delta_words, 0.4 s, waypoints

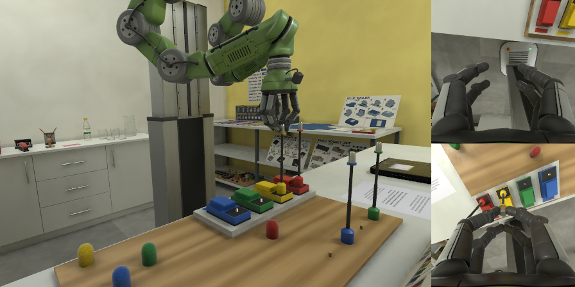R 172 73 687, 0 100 -1, -94 0 -35, 5, tips 18 -10 146, 18 11 146, -18 6 145, -18 -4 146. L 225 64 969, 0 100 0, -72 0 -70, 49, tips 18 33 147, 18 -32 147, -18 -32 147, -18 32 147. Base. Camera 1057, -1 17 99, 100 3 0

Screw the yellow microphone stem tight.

R right 16 near 2 cw 55 close 5t500521489i500469482m500472482r500529481 L right 0 tipaway 0 open 1t500500501i500500500m500500500r500500500 B500500500
